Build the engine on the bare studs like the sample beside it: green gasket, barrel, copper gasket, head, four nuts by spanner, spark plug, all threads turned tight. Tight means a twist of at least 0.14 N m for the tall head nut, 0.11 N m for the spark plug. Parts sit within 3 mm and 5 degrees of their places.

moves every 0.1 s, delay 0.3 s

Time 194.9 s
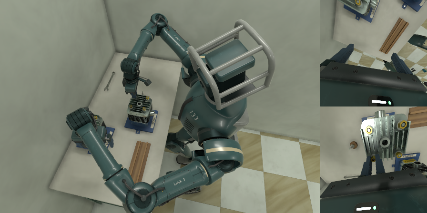C557 R469705401500600500479500402012e499645470 L439685324500600500600500502110e488650269

R500500499501557500500
R500500499501557500500e502490497
R500500499501557501500
R500500499501557501500e503490497
R500500499500557500500
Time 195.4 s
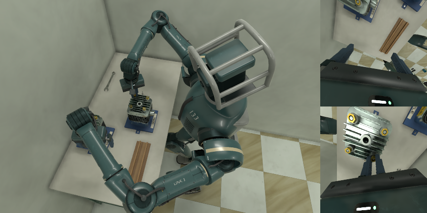C557 R469705401501600500404501473012e500640469 L439685324500600500600500502110e488649269

R500500499500558500500e503490496
R500500499500558500500
R500500499500557500500
R500500499501557500500e504487494
R500500499501557500500
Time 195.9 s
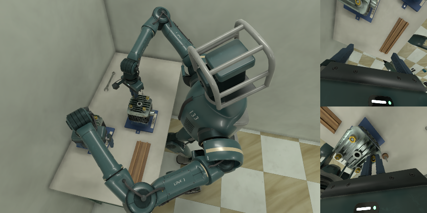C557 R469706401501600500432501574012e501635467 L439685324500600500600500502110e488649269

R500500499501557500500e501496498
R500500499501557500500
R500500499501557500500e499500500
R500500499501557500500
R500500499500557500500
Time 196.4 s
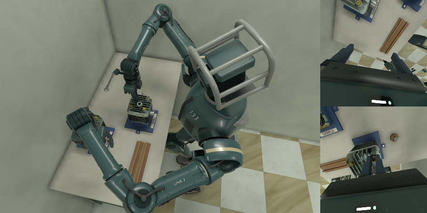C557 R469706401501600500534500594012e503630465 L439685324500600500600500502110e488650269

R500500499500553500500
R500500499501533500500
hold
R500500499500501500500
hold
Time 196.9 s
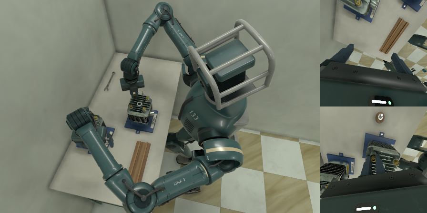C557 R469706401501600499598500520012e504628464 L439685324500600500600500502110e488649269

R500500499500500500510
R500500499499500500509
hold
hold
R500500501500496500500
R500499500500476500500
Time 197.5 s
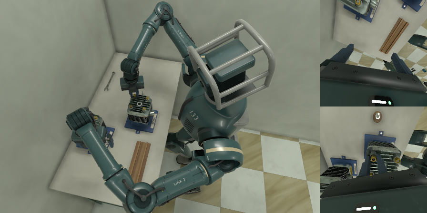C557 R469706401500600499599500515021e504627464 L439685324500600500600500502110e488649269

R500499500500454500500
R500500500500445500500
R500500500500443500500
R500499501500443500500e497509504
R500499501499443500500
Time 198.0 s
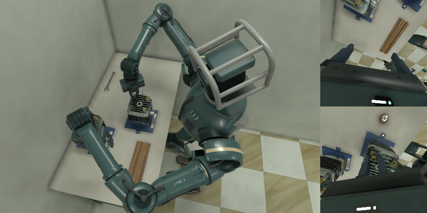C557 R469705401501600499587500550021e503630465 L439685324500600500600500502110e488649269

R500499500499444500500
R500499500500443500500e497508502
R500500500500443500500
R500500500499443500500
R500500500499443500500e498507502
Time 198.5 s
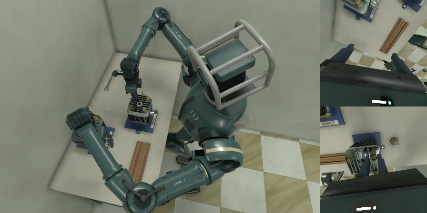C557 R469705401501600500496500600021e501636468 L439685324500600500600500502110e488649269

R500500500500443500500
R500500500500443500500
R500501500499443500500e498508502
R500501500499444500500
R500500500500443500500
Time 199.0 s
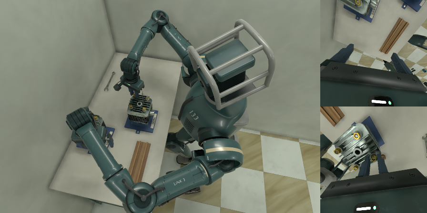C557 R469705401500600500410500543021e500641469 L439685324500600500600500502110e488649269

R500500500500443500500e498507501
R499500500499443500500
R500500500500443499500
R500500500500443500500e498504499
R500500500500443500500
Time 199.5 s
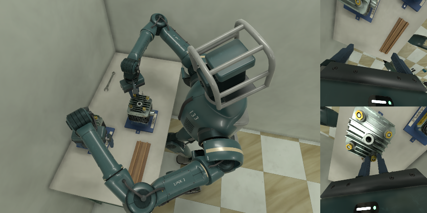C557 R469705401500600500420500440021e498645470 L439685324500600500600500502110e488649269

R500500501500443500500
R500500500500443499500e499505502
R500500500500448499488
R500500500500467500500
R500500500500489500500
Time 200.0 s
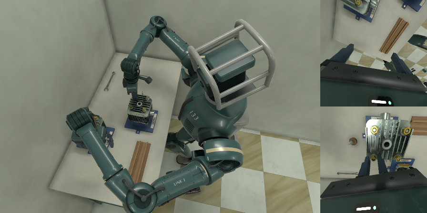C557 R469705401500600500517500401021e498649471 L439685324500600500600500502110e488649269

R500500500
R500500500500504500500
R500500500500524500496
R500500500500546500500e501494498
R500500500500555500500
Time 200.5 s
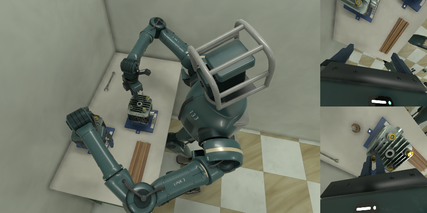C557 R469705401500600500563500422012e497650471 L439685324500600500600500502110e488649269

R500500500500556500500
R500500500501556500500e501493498
R500500500501557500500
R500500500500557500500e502491497
R500500500500557500500
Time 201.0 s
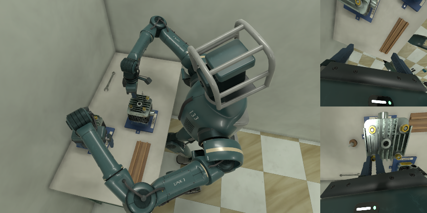C557 R469705401500600499489499401012e498648471 L439685324500600500600500502110e488649269

R500500499501557500500
R500500499501557500500e502492499
R500500499500557500500
R500500499500557500500
R500500499501556500500e502491497
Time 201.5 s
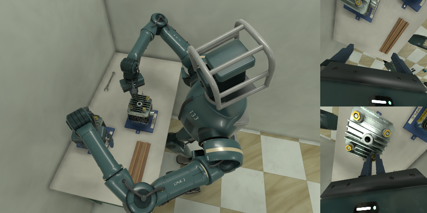C557 R469705401501600500407500464012e499644470 L439685324500600500600500502110e488649269

R500500499501557500500
R500500499501557500500
R500500499500556501500e503490497
R500500499500556501500
R500500499500557500500
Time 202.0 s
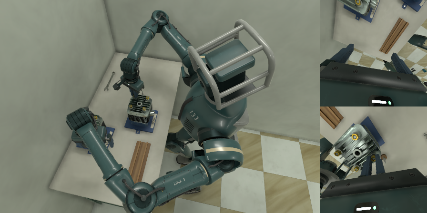C557 R469705401501600500425501566012e500640469 L439685324500600500600500502110e488650269

R500500499500556500500e503489495
R500500499501557500500
R500500499501557500500
R500500499500557500500e504488494
R500500499500556500500
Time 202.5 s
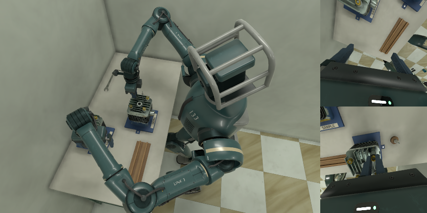C557 R469705401500600499523501597012e502635467 L439685324500600500600500502110e488649269

R500500499500552500500
R500500499500532500500
R500500499500511500500
hold
hold
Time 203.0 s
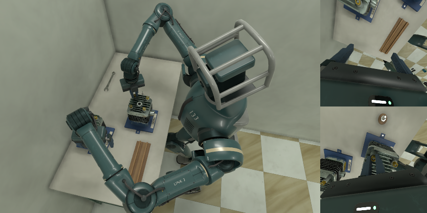C557 R469705401500600500596500527012e504629465 L439685324500600500600500502110e488650269

R500500499500500500510
R500500499500500500509
hold
hold
R500500501500495500500
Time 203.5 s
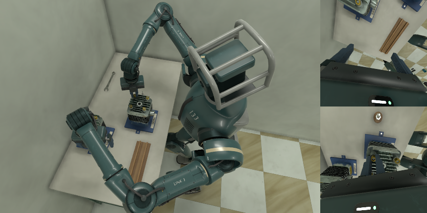C557 R469705401500600500599500517016e504628464 L439685324500600500600500502110e488650269

R500500500500475500500
R500500500500454500500e497508504
R500500500500445500500
R500500500500444500500
R500500500499444499500
